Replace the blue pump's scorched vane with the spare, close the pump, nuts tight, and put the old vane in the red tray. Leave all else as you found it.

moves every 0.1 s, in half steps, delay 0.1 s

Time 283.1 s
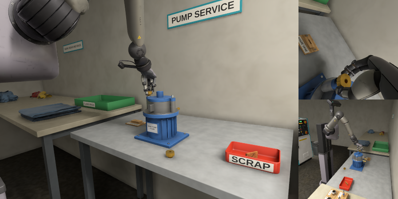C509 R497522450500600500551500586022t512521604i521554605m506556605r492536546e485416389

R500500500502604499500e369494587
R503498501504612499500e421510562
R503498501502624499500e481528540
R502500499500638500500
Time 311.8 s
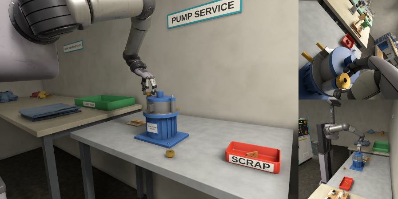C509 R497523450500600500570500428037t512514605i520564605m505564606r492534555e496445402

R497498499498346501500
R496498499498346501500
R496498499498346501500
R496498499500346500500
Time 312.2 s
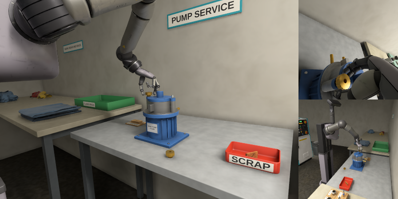C509 R498523450500600500598500519037t512514605i520564605m505564606r492534555e501437391

R496498499500358500500
R496498499500378500500
R496498499500412500500
R496498501500450500500
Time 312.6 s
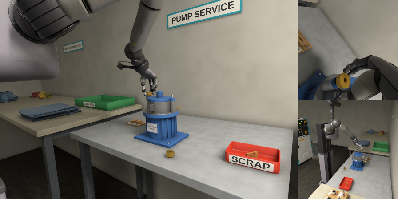C509 R497523450500600500556500583037t512514605i520564605m505564606r492534555e507434375

R496498501502478499500
hold
R498500501
hold
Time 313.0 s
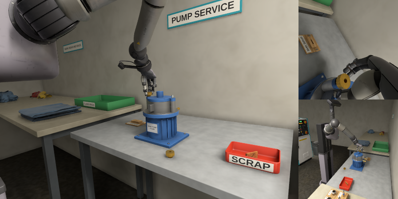C509 R497522450501600501542499591037t512514605i520564605m505564606r492534555e507434371

Rt501505500i500496500m500495500
Rm500494500
R498498501498502501500t500505500i500496500m500494500
R498498501498504501500t500505500i500496500m500494499
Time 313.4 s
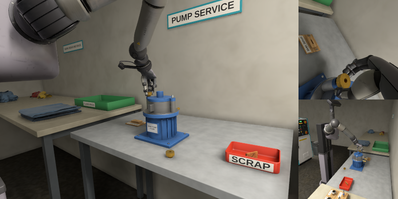C509 R497523450500600501543499590029t513518605i520560605m505559606r492534555e507434371

Rt500505500i500496500m500499499
R497498499500504500500t500499500i500496500
R497498499500504500500t500502499i500501500m500498499
R497498499500506500500t501514496i499495498m499491497r500500499e503508497
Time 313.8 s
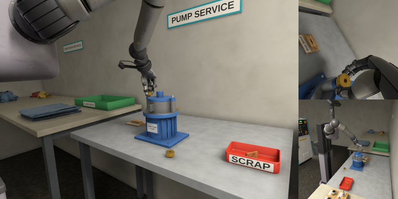C509 R497523450500600500544500590027t513519605i520558605m506559605r492534555e507434371

R498500501500512500500t503527491i498488497m499486495r500500497
R498498501500534500500t504533486i498484495m499482493
R498498501501562497500
R498498501499598498500i498484495r500500498
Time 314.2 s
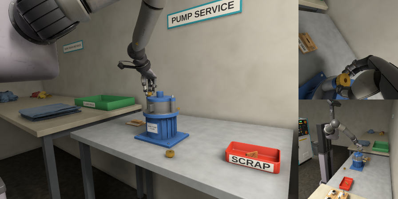C509 R497523450500600500551500586022t513522604i520557605m505557605r492534553e507435372

R498498501501626497500t503531486r500500498
R498498501501642497500r500500498
R498498501501650497500e462524601
R497498499501652497500t503532486r500500498
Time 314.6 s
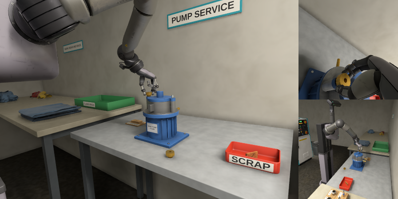C509 R497523450500600500596500529022t513522604i520556605m504556605r492534550e503435385

R497498499500654500500
R497498499500652500500
R495498497500652500500r500501498
R495498497499652498500
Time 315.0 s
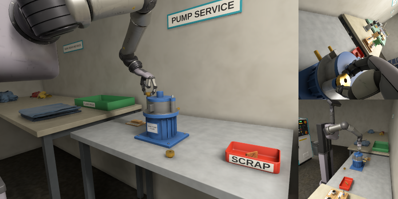C509 R497523450500600500589500454022t512522604i520556605m504556605r492534549e497442399

R495498497499652498500
R495498497500652500500
R493498498502652499500r499501500
R493498498502652499500
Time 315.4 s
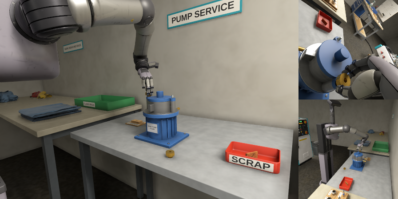C509 R498523450500600500521500402022t512522604i520556605m504556605r492535547e495450405

R493498498500652500500
R494498500500654500500
R494498500500654500500
R494498500500654500500
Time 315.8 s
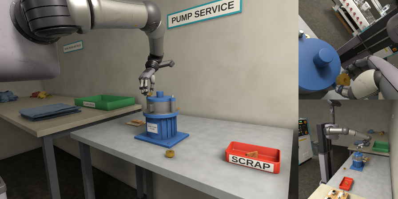C509 R498523450501600500430501429022t513522604i520556605m505556605r491536547e499456401

R494498500500652500500e561496390
R494498500503642501500
R494498500503628501500
R494498500503608501500
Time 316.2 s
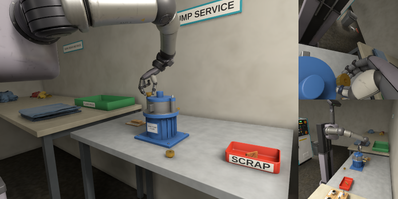C509 R498523450501600499400501505022t512522604i520555605m504556605r491536547e509455386

R494498502502592499500
R494498502502572499500t504530488i498487495m500486494r500501499
R494498502502554499500t504533486i498486495m500485494
R494498502502534499500m500484493
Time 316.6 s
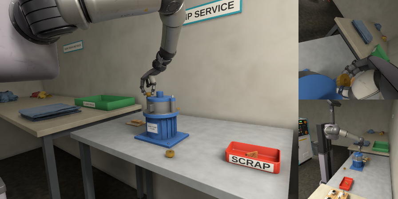C509 R497523450500600499415500553022t511522604i520555605m504556605r491536547e512451373

Rt505533486i498486495
Rt507533486
hold
hold
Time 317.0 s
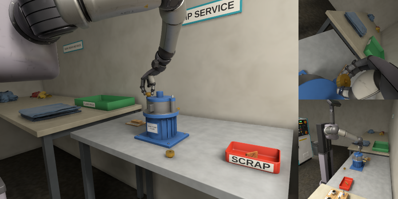C509 R497523450500600500422500563021t510522604i520555605m505556605r491537546e513450370

Rt505526490i498490496m500488495
Rt501509498i499496499m500496499
Rt500499500i500501500m500501500
R496496501t500498500i500502500m500502500
R496482501t500498500i500504500m500503500
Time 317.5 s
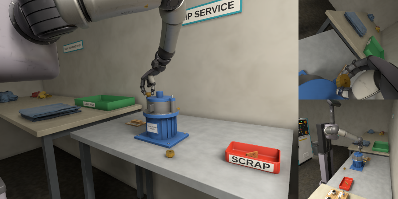C509 R497523450500600500422500563024t510519605i520555605m505557606r491537546e513450370

R497466499500494500500t500498500i500505500m500504500
R497462497500476500500t501490500i500512501m500511500r500499504
R498466494500450500500t502490500i500510501
R502470487500416500500t502494500r501497506
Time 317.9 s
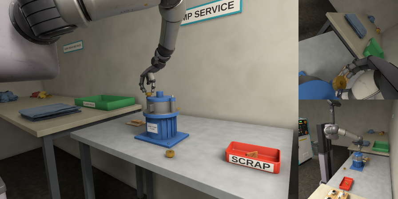C509 R497519450500600500419500559035t510515605i520562605m505562606r491536547e512448370

R506472475500388500500r501498505
R508472460500370500500t501501500r500499504
R512474446500364500500r500500503
R515476432500362500500
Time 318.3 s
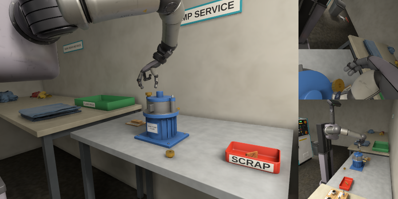C509 R498515446501600500400501508047t512509605i520568606m505569606r492534554e511450377

R519482422498360501500
R523494415498360501500
R524506408497360499500
R527522403497360499500e503470470
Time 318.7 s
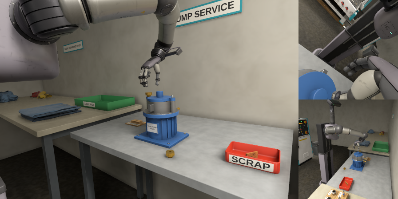C509 R501512434500600501425501434047t512510605i520568606m505569606r492534555e509449381

R526536401497360499500e500456460
R526552399497360499500e504464448
R526566401497360499500
R524582406498360501500
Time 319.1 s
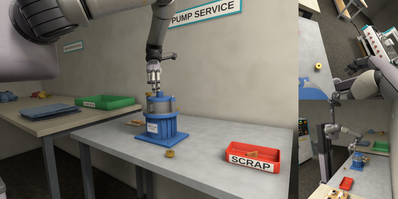C509 R507517418501600501495501400047t512510605i520568606m505569606r492534555e510444375

R523594410498360501500
R519604422498360501500
R515612432498362501500
R510616446498362501500
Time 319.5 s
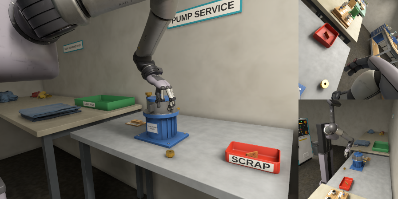C509 R512532403501600500569500427047t512510605i520568606m505569606r492534555e513445363

R506614460500366500500e507540445
R502598474500384500500e505536458
R499576485500408500500e503530472
R500544494500444500500
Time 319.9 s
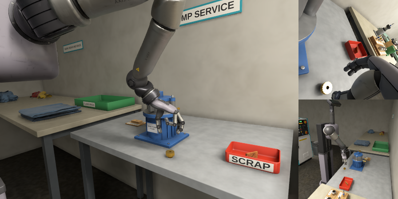C509 R513551395500600500600500494047t512510605i520568606m505569606r492534555e514451354

R499520498500472500500
hold
hold
hold
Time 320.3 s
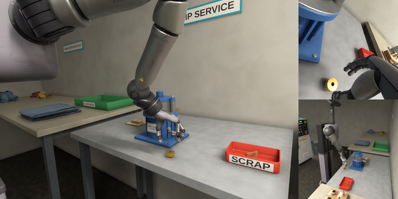C509 R513557394500600500598500519047t512510605i520568606m505569606r492534555e514453352

hold
hold
hold
R501498502
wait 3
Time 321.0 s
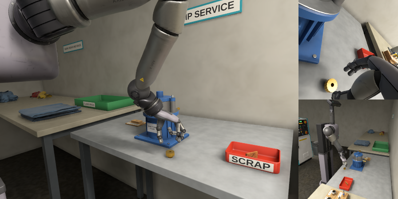C509 R514557394500600500598500519047t512510605i520568606m505569606r492534555e514453352

R499512503
R497526503
R497538503500498500500
R497542503
R498538501
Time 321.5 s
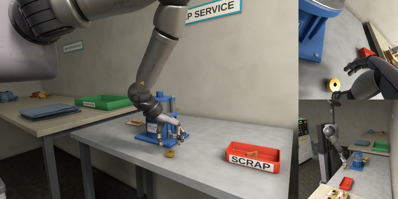C509 R513560394500600500598500519047t512510605i520568606m505569606r492534555e515455354

R498532501
R498528501
R498524501
R498516501
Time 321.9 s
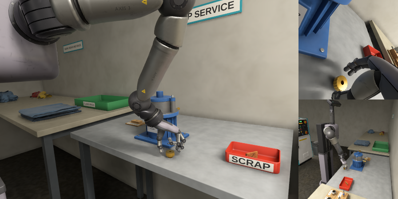C509 R514567394500600500598500520047t512510605i520568606m505569606r492534555e515460358

R498508501
hold
hold
hold
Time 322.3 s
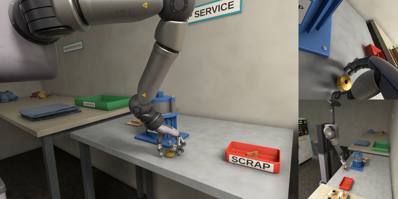C509 R513569395500600500598500520047t512510605i520568606m505569606r492534555e515462359

Rt500505500i500495500m500495500
hold
Ri500494500m500495500
Rt500504500i500493500m500494500
Rt500504500i500493500m500495500
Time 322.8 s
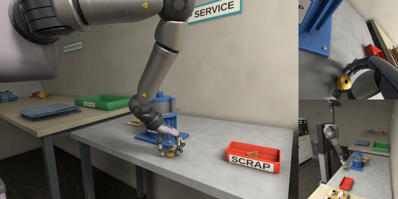C509 R513569395500600500598500520037t513514605i520563606m505564606r492534555e515462359

Rt500504500i500493500m500494500
Rt500505500i500493500m500494500
Rt500505500i500493500m500494500
Rt500501500i500493500m500499500
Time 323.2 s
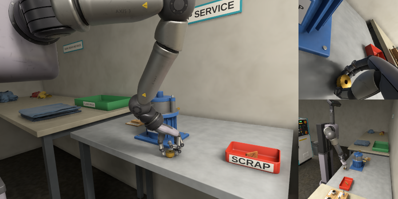C509 R513569395500600500598500520026t513518605i520554606m505557606r492534555e515462359

Rt500506499i499496499m500497499
Rt501516496i498493497m500494497r500500498
Rt502523493i498491496m500491496
R498492501t502518495i499492497m500493497r500500497
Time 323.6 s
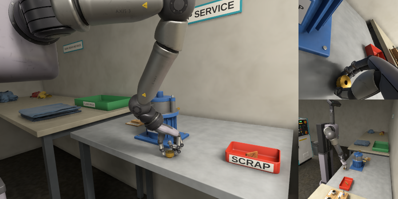C509 R513569394500600500598500520024t512518605i520552606m505556606r492534555e515462359

R498478501499498498500
R499458503499492498500t502516496m500492497r500500498
R501436508500480500500i498491497r500500498e493450460
R502412518500470500500
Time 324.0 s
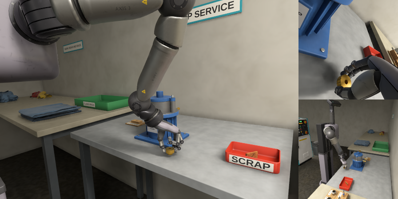C509 R513565395500600500597500523023t513520604i521553606m505556605r492534552e515459358

R505390528500464500500t502519494i498490496m500491496r500500498
R507378540500462500500t502521494i498489496m500490496r500500498
R507372548500462500500t502523493m500489496r500500498
R510372556500462500500r500501498e448378490
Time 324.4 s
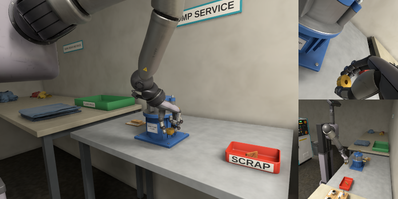C509 R514550398500600500592500539022t513520604i521552605m505556605r492534550e512445350

R514374561500462500500i497489496e440380503
R516378566500460500500e432386518
R517384577499458498500e427394534
R518396587499454498500r500501499
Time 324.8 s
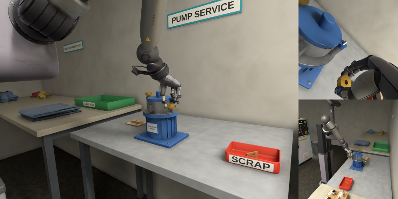C509 R517527410500600500579500561022t513520605i520552605m506556605r492535548e503425350

R520412599500448500500
R519442597500454500500
R517478583500470500500
R510508556
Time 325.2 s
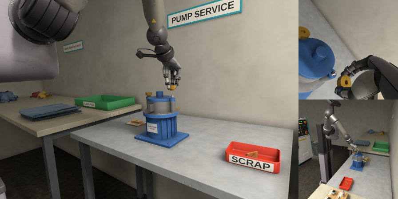C509 R520515423501600500562500579022t513520605i520552605m506556605r492536547e492412360

R504526530
R499526511
R499516503
hold
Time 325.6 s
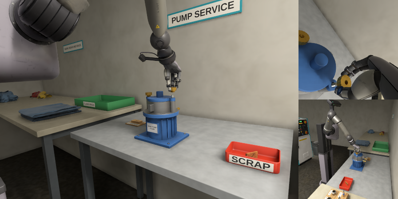C509 R521518430500600500557500582022t513520605i520552605m506556605r492536547e494415366

hold
hold
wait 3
R496500499
hold
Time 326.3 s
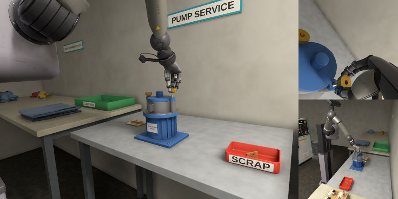C509 R521518430500600500557500582022t513520605i520552605m506556605r492536547e495416366

hold
R496498501
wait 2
R497500503
R497502503501500502500
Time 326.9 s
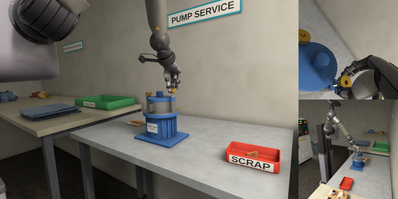C509 R521518430500600500557500582022t513520605i520552605m506556605r492536547e496416366

R497504503
R497506503
R497508503
R498510501
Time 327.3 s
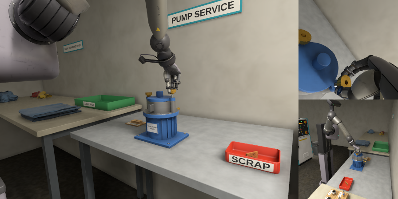C509 R521519430500600500557500582022t513520605i520552605m506556605r492536547e496417366

R498514501
R498514501
R498510501
hold
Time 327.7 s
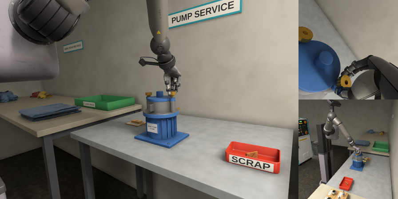C509 R521522430499600500557500582022t513520605i520552605m506556605r492536547e498419366

hold
hold
R498500501500516500500t503524492m499489496
R498500501500536500500e497498516
R498500501500562500500
